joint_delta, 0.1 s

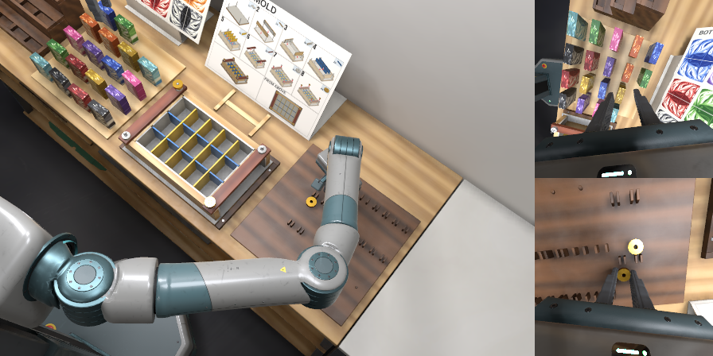R joints 75 61 -89 79 -95 76 -134, 627 -521 24, 0 0 -100, 45 89 0, 27. L joints 94 33 -88 68 -88 95 -41, 744 273 222, 0 -1 -100, 97 24 0, 44. Torso joints 760. Camera 45 -619 1379, 36 19 -91, 47 -88 0

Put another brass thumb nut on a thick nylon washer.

R509502499506502509503473 L499500500501499499500500 T502
